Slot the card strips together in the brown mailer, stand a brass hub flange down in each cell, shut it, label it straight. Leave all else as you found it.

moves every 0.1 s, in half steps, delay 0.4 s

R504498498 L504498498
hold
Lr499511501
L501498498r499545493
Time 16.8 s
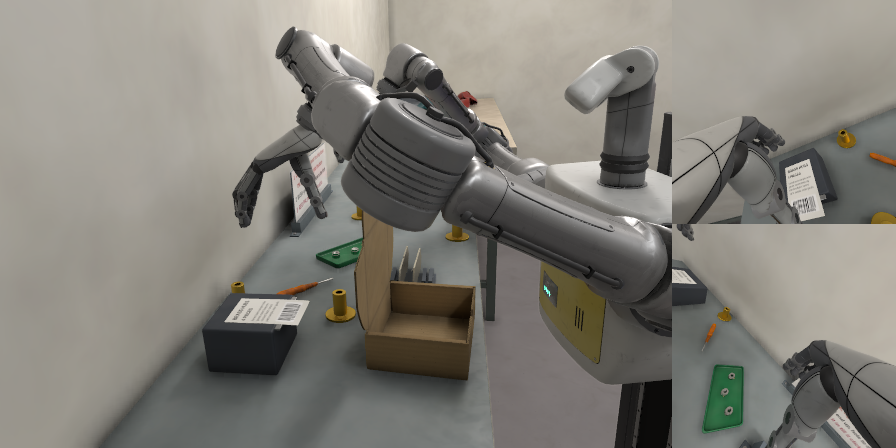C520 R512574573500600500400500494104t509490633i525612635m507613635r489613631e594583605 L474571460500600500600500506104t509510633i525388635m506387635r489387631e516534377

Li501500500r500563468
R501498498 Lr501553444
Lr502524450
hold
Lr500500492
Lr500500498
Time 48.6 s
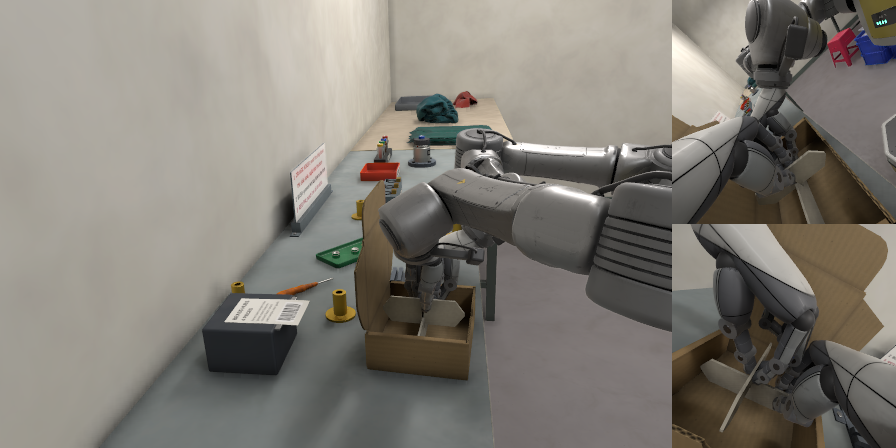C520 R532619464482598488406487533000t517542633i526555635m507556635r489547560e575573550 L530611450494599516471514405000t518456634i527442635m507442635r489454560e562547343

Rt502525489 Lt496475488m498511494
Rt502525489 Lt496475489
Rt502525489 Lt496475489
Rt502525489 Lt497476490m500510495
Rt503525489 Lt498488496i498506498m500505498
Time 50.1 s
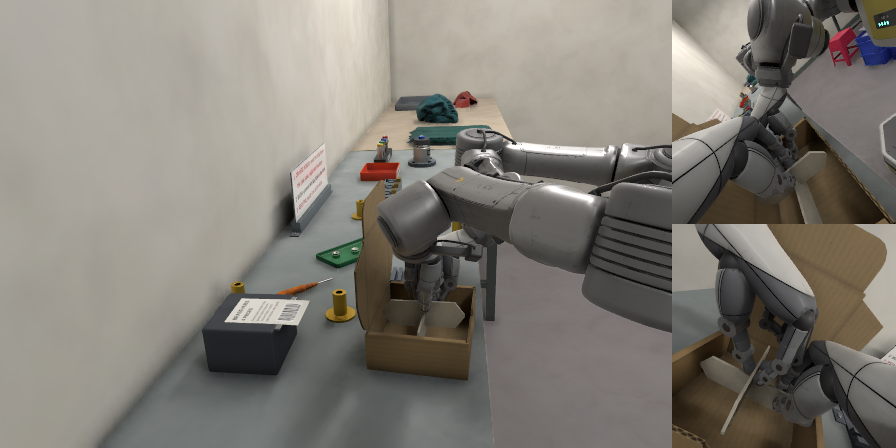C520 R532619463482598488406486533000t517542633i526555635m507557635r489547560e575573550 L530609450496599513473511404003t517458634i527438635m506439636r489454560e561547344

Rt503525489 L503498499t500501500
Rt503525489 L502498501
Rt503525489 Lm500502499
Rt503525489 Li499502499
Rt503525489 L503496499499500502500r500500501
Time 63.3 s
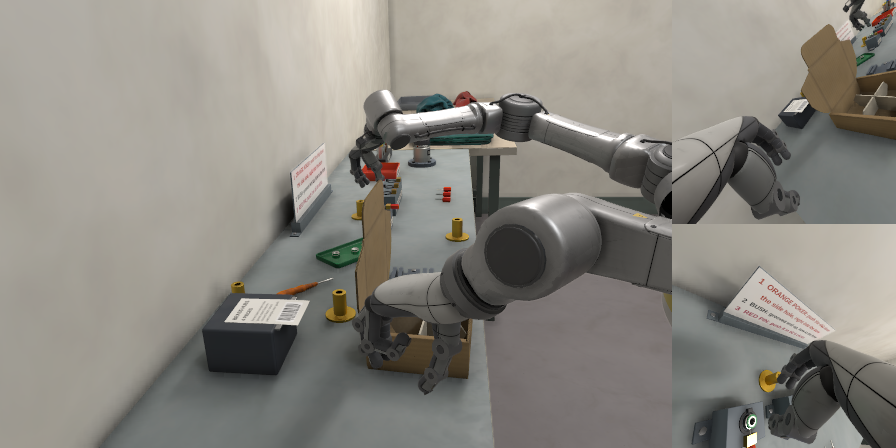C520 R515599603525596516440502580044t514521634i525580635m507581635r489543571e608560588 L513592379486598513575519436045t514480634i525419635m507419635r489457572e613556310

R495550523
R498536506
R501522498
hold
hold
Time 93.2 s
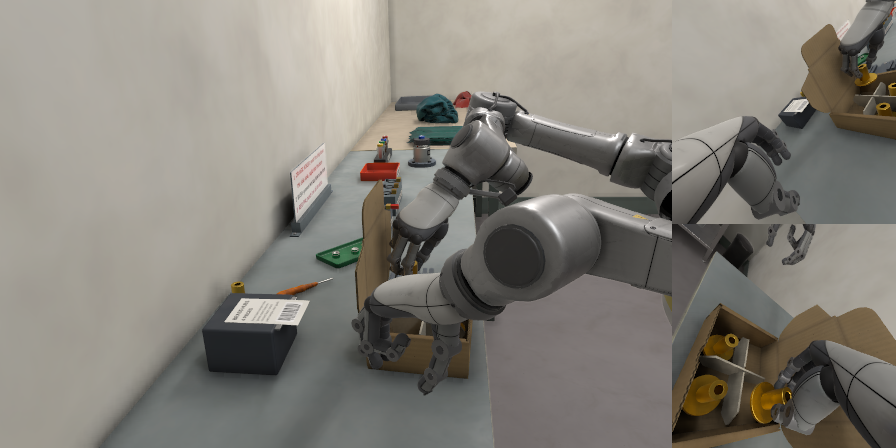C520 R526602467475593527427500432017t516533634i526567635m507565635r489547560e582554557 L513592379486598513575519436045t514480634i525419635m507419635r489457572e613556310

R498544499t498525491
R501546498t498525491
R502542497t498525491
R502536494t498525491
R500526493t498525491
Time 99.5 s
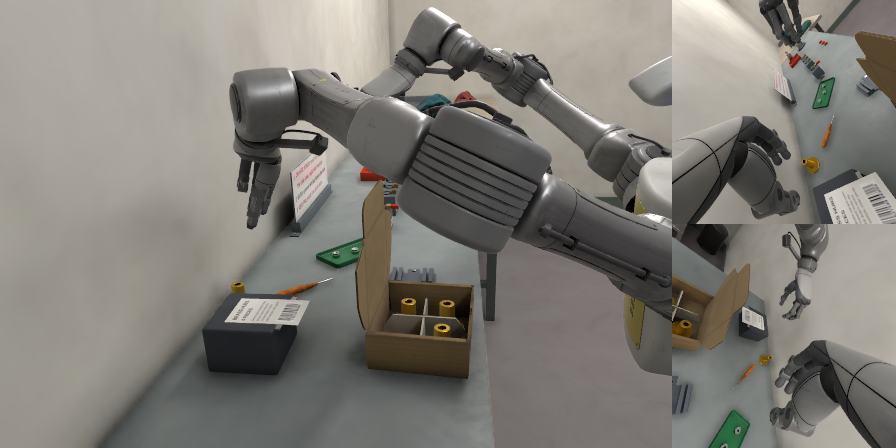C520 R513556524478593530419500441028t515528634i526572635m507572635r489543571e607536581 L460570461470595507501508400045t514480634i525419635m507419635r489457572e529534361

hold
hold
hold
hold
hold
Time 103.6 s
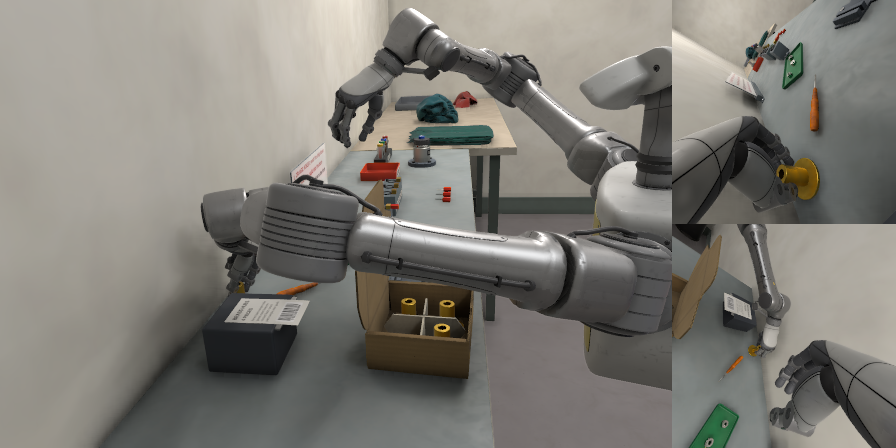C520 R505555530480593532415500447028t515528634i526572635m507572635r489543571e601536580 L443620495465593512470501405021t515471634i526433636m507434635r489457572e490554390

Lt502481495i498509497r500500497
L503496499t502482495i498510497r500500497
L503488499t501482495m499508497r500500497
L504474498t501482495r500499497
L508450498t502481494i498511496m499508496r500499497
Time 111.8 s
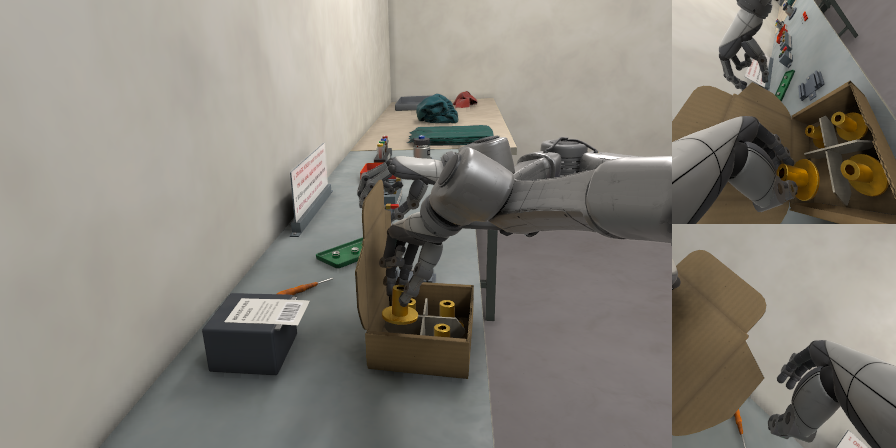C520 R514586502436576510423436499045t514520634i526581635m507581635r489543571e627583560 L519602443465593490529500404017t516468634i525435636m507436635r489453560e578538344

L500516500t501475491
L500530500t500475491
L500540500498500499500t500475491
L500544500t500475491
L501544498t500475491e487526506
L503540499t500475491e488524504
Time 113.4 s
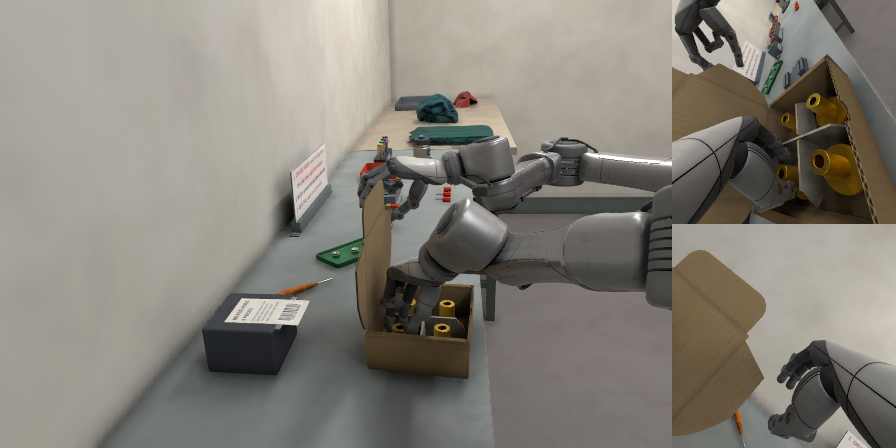C520 R514586502436576510423436499045t514520634i526581635m507581635r489543571e627583560 L518619444465593489529500404017t515468634i525435636m506436635r489453560e573547345

L506468499
L512448496i499499500m500499500
L529432492t500500499
L542424482502498501500t500503500i500497500m500497500
L534430462509492504500t499506500i500492500m500492500r500502504e534472451
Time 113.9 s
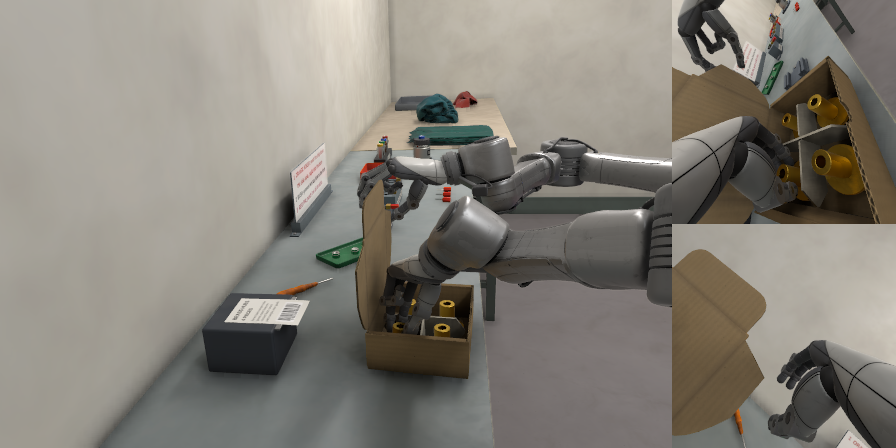C520 R514586502436576510423436499045t514520634i526581635m507581635r489543571e627583560 L519618444465593489529500404020t515470634i526433636m507434635r489453560e573547345

L515440440518486505500t499504501i500493500m500492500r500501505
L493460429525480506500t500501500r500501506
L478474427526476507500t500499500r500501506
L467482429526476507500r500501505
L461482435528476508500t500499500r500502504
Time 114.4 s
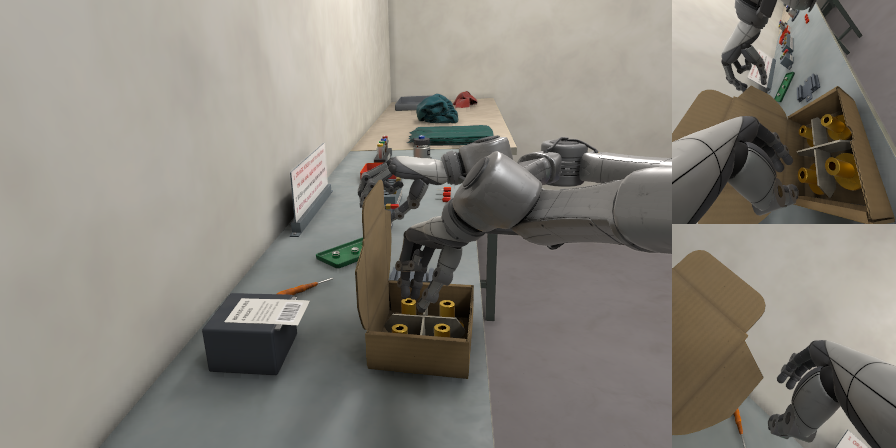C520 R515586502436576510423436499045t514520634i526581635m507581635r489543571e627583560 L525600438463593492533505406030t515474634i525428636m507429635r489454562e580538338

L460480441527476510500
L456480446527476510500
L451480459528476508500
L446482473528476508500
L443484492527476510500e480542506
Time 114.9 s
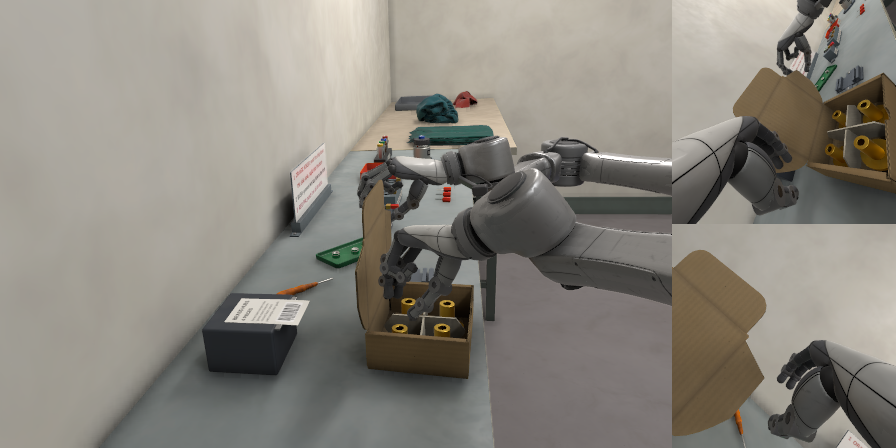C520 R514586502436576510423436499045t514520634i526581635m507581635r489543571e627583560 L517593420457590507551530419032t515474634i525425636m507425635r489456571e589546317

L441484510527476510500e466542523
L444484521527478510500
L449486524522480510500
L464492519516486508500
L479494515511492505500
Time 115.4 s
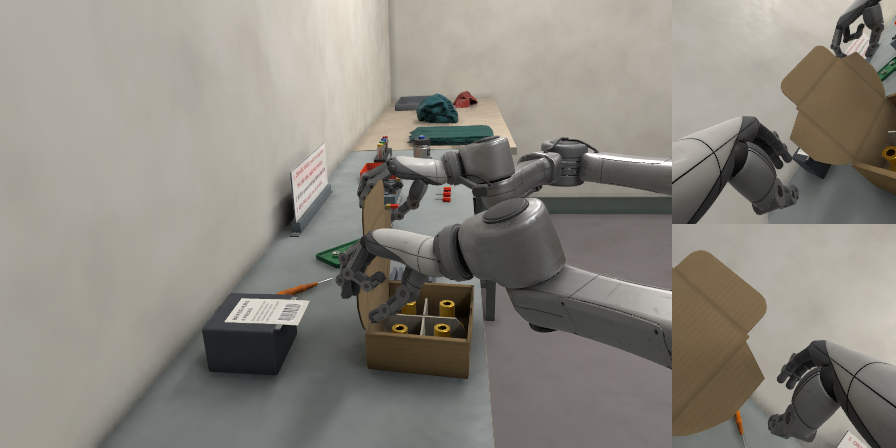C520 R514586502436576510423436499045t514520634i526581635m507581635r489543571e627583560 L503588413447583518563552443032t515473634i525425636m507425635r489457571e589557311

hold
hold
hold
hold
hold
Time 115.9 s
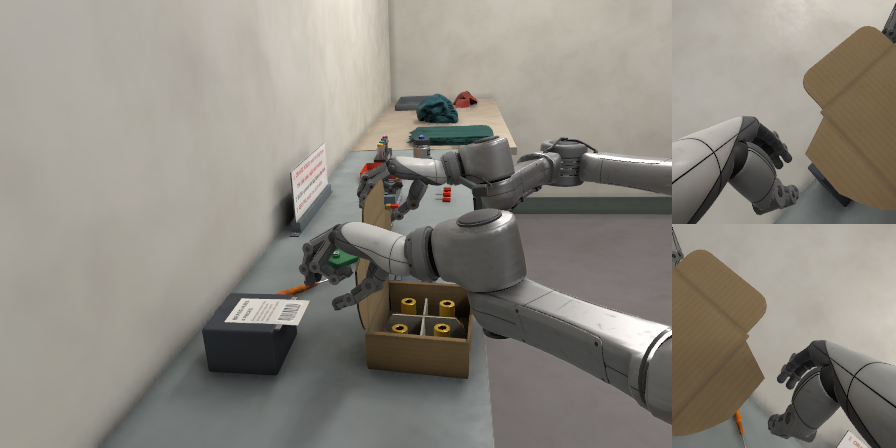C520 R514586502436576510423436499045t514520634i526581635m507581635r489543571e627583560 L492585418440577523566564461032t515473634i525425636m507425635r489457571e582566317

L502498504
hold
hold
R501498498t500501500i500499500m500499500 L503496502
R499498490t500497500i500503500m500503500 L502496511t499504500i500496500m500496500
R494498480i500504500m500504500 L505498522t499507500i500493500m500493500
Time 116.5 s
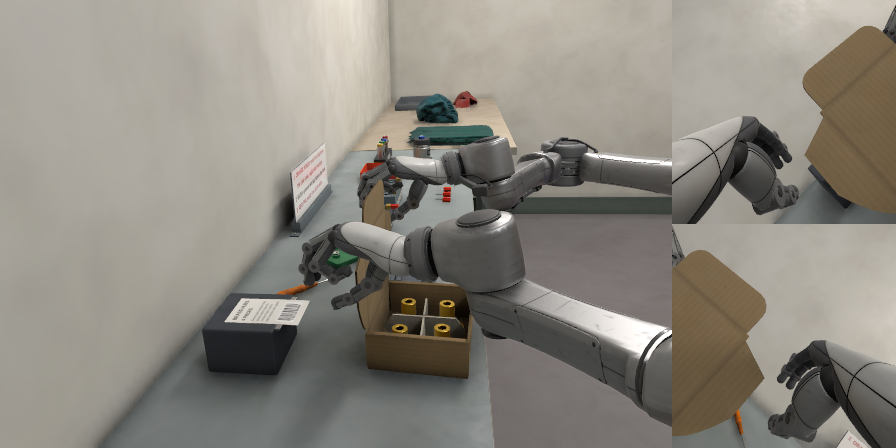C520 R514586502436576510423436499045t514520634i526581635m507581635r489543571e627583560 L492586418440577523566564461032t515473634i525425636m507425635r489457571e581567318

R488498466 L507498538t498509500i500491500m500490500
R488498456t500498500 L511498545m500493500
R499498461 L519498536502498501500e484500525
R514498471497500501500 L529498518503498499500
R527496480494500501500 L534496506506500499500
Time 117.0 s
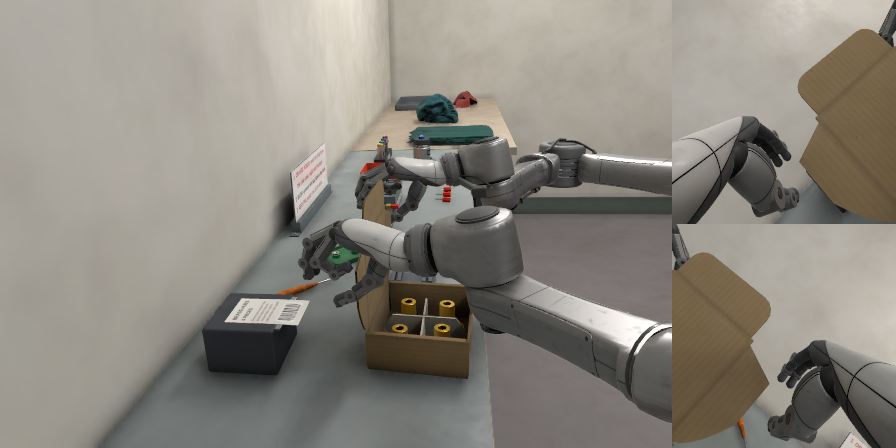C520 R513586499436576510423436500050t513518634i526584635m507584635r489543571e625583558 L492585422440577523566564461042t514478634i525420636m507420635r489457571e580567320

R531498485493500503500 L535498501506502499500
R529500481492498502500 L533500504507504497500
R526502479491496499500t501503499e502508501 L533502507508504495500
R526502474491494499500t501505499e502506501 L536502511508504495500t501495500
R526504474491494499500t501505499e502510501 L537504512508506495500t501495500
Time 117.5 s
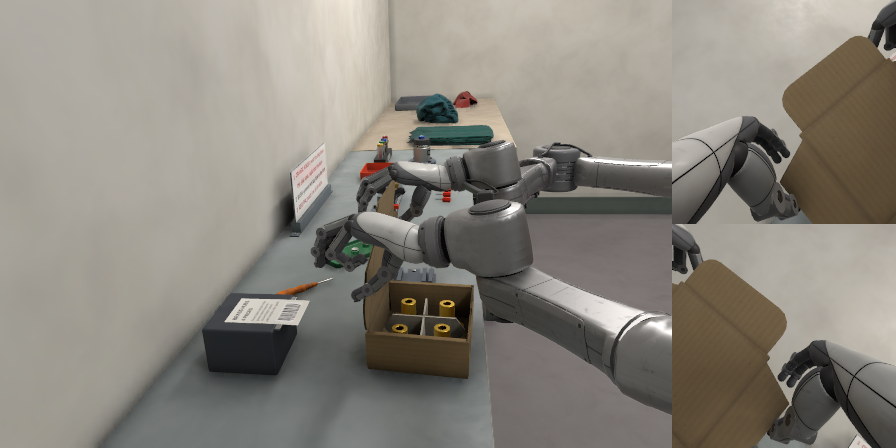C520 R515586491436576509424435501054t513515634i526585635m507585635r489543571e621584554 L498585427440576525567565463054t513485634i525415636m507415635r489457571e578567323

R526504471491492499500t501504500e502514501 L536506514507510493500t501495500
R524506470489488498500t501503500e502512501 L534506517507512493500
R521506468492484495500t500503501e503504502 L535506520505516492500
R518506469494480491500e504496505 L534508522502518489500
R517508466498478489500t500501500e506488506 L531508522496522488500
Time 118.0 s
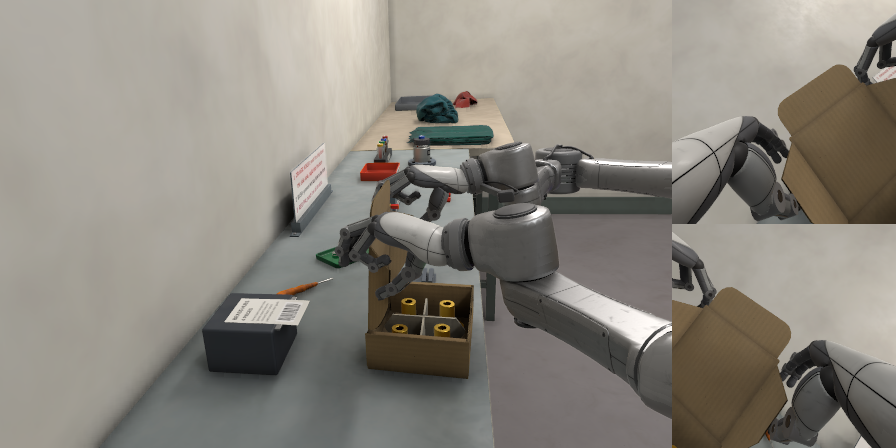C520 R522587485436577500423436502052t513517633i526585635m507585635r489543571e623586556 L506586429444576533567564463052t513484634i525415636m507415635r489457571e580568319

R517510463501476487500t500501500 L530510524490526489500i502500500
R517512463505474484500i502499500 L532512528487526491500i502500500
R517520459511472483500i505500500 L537520531482526491500t500499500i505499500
R517524459517474485500 L537524531477524495500i505498500
R522522474520482487500i503501500 L530522512476518496500t500498499i503499499e498450518
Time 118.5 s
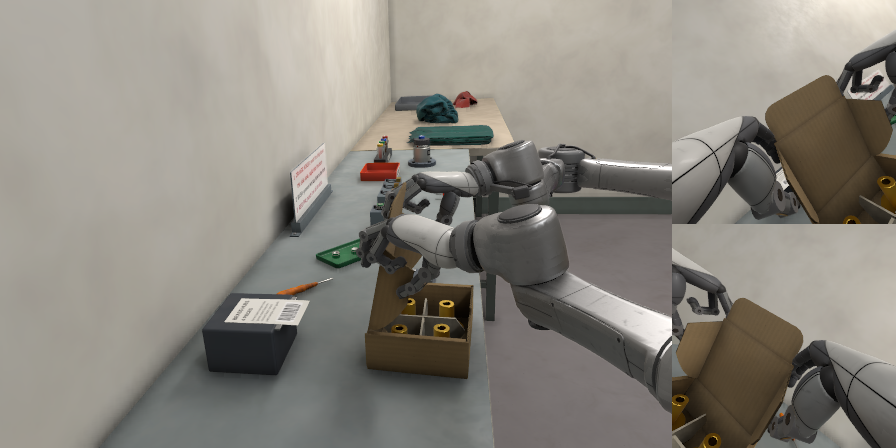C520 R526589478442580486420441493051t513518634i522585635m507585635r489543571e625586558 L514588433458580542566559454051t513482634i522416636m507415635r489457571e582568317

R527530477516488486500 L532530509479512496500e496460517
R524538477513492487500 L530540510481506497500i499500500
R520546480515496488500t500502499 L527548506482504498500
R518542488i500498500 L520542499485500497500
R521532497509500494500 L519530493491498499500
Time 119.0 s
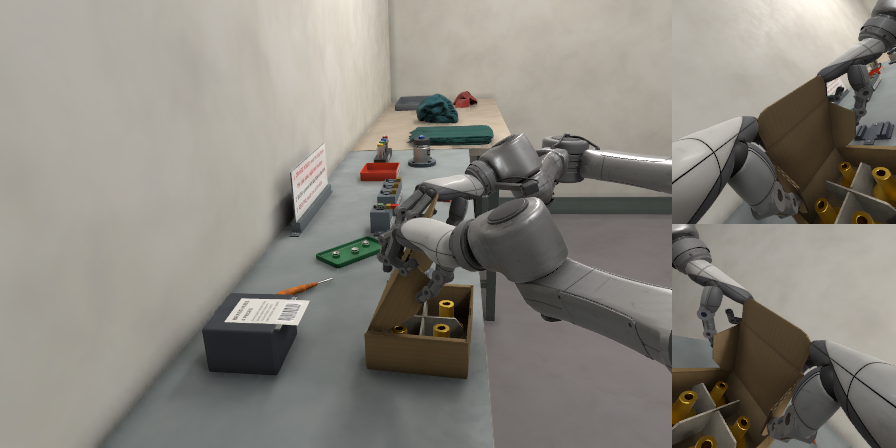C520 R532593472454586480417450474053t513517634i527586635m507585635r489543571e627581560 L522593435471587540559549436052t513483634i527415635m507415635r489457571e584560316

R519524500 L516522494494498501500t501497500
R507510507i499497501 L509514494
R497496515504502498500i498496500 L504508493t501496500i499502500
R494486520t501503500 L503506492i499504500
R496484517t500500501 L503506492498500499500
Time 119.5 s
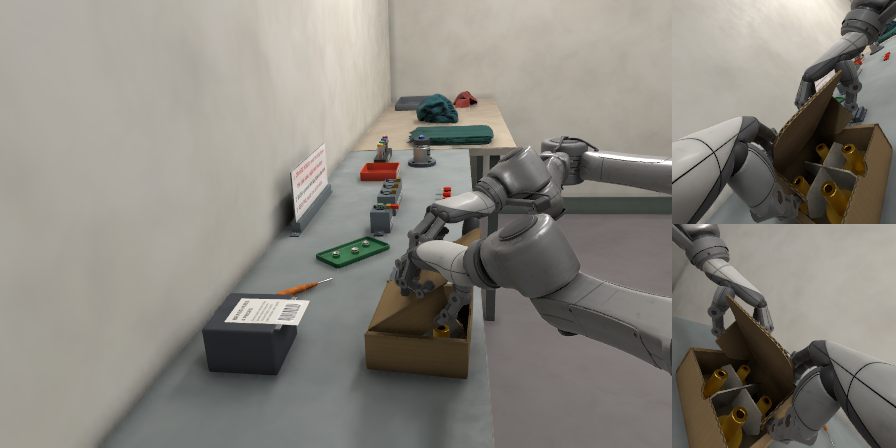C520 R538603469460590484415457469054t513516634i527587635m507585635r489543571e627582560 L528603435473590534558543430054t513484634i526414635m507415635r489457571e584560317

R498488511t500499500i500501500 Lt500498501i498507500
Rt500498500 L500504496i498508500
Lt500496500i498503500m500502500
Lt500492499i499504500m500504500r500499497
Lt500494499i499503500r500500497
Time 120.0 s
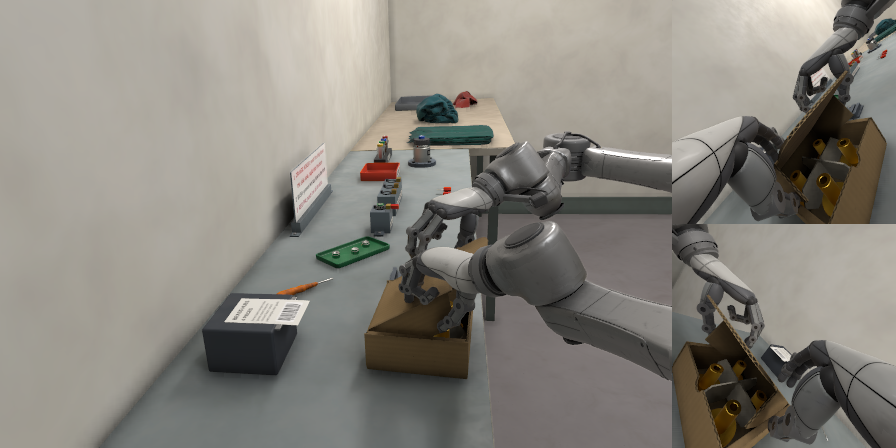C520 R537601473461591486415458469050t513518634i526583635m507585635r489543571e628580561 L529604434473590533557543430053t513482634i527410636m507415635r489457571e585561315

R503498499 Lt500497499m500502499r500500497
Rt500499500i500502500 Lt500498499i499503499r500500497
Rt499494502i500509502m500504501r500499506 Lt500498499
Rt497484502i500516502m500513502r499502528 Lt500498500i499503500m500501500r500499498
Rt497479500i499523500m500522501r498523552 Lt500497500
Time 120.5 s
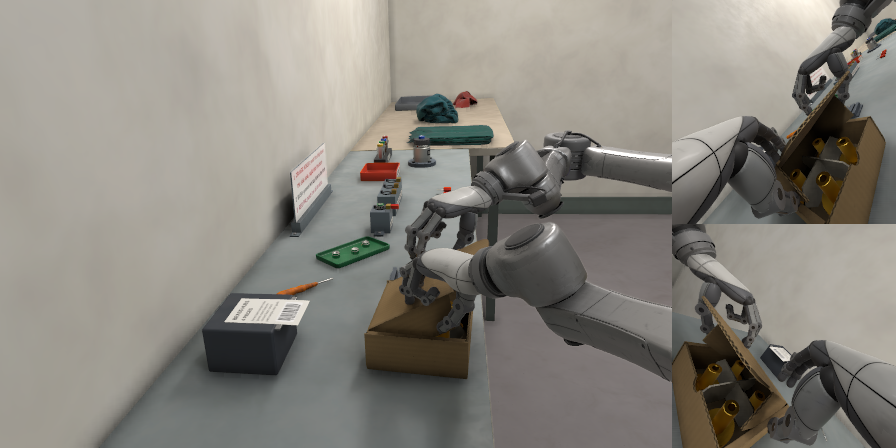C520 R537601473461591486415458469052t513517634i526584635m507585635r489543571e629579561 L529605433473591533557543430052t513481634i526410636m507416636r489456568e585561315

Rt497480497i499515498m500522499r497562552
Ri499511497m500515498r499561531
Ri500505499r502545507
Rr502519498
hold
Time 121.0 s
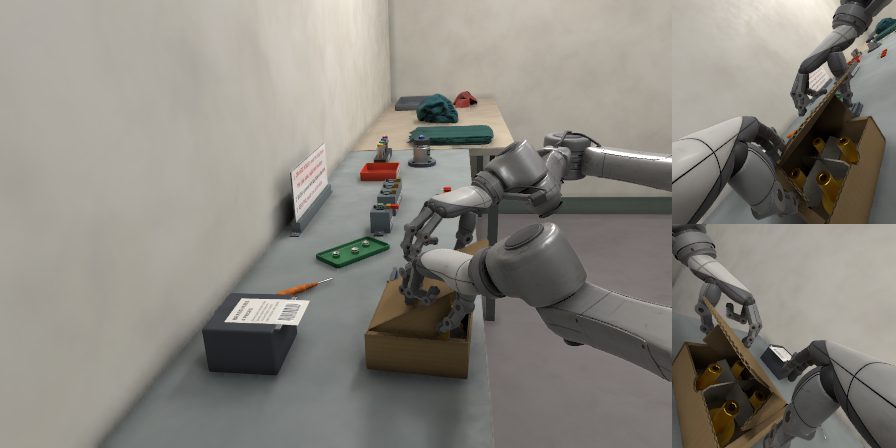C520 R537601473461591486415458469090t510498635i525606636m507602637r488553614e629579561 L529605433473591533557542430052t513481634i526410635m507415635r489456565e585561315

R503496499499502497500 Lt500498500r500500501
R503492495499504490500 Lt499500500m500501500r500501503
R504488493499508480500 Lt500502500i500504500m500499500r500501505
R505482489497512472500 Lt500503500r500501505
R505478489497516467500 Li499505500
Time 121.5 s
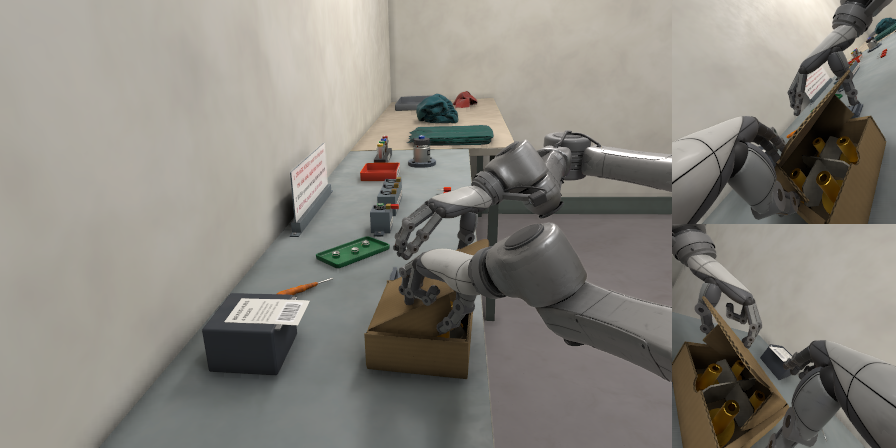C520 R537601473461591486415458469104t509490633i525613635m507613635r489613631e629579561 L529605433473591533557542430052t513481634i526410635m507415635r489456565e585561315

R505476489497516467500e476442468 Li499506500
R505478489498516466500 Li499507500
R505478489498516466500
R505480489498516466500 Li499507500
R505478489497516467500 Li499507499
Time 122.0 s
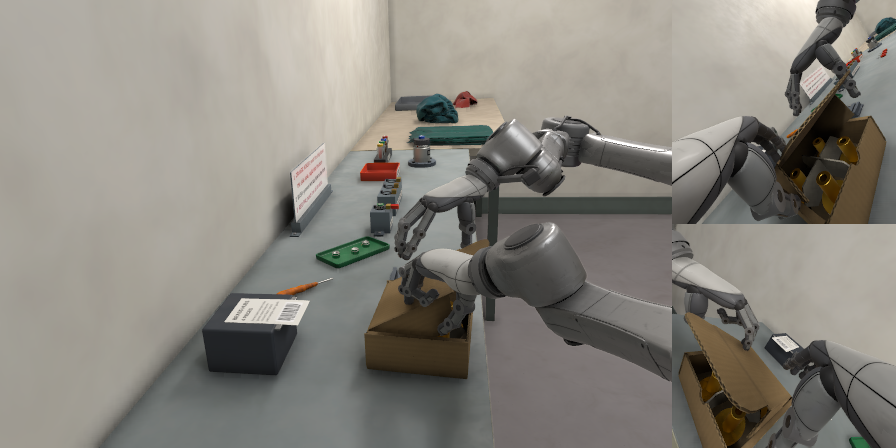C520 R538598471481597486405478479104t509490633i525613635m507613635r489613631e624570556 L529605433473591533558542430055t513484634i526410635m507415635r489457571e585561315

R503478488497514467500 Li499508499
R503482485497514467500
R496488476498516466500
R487494461498516466500 Li499508499
R481500445499516468500
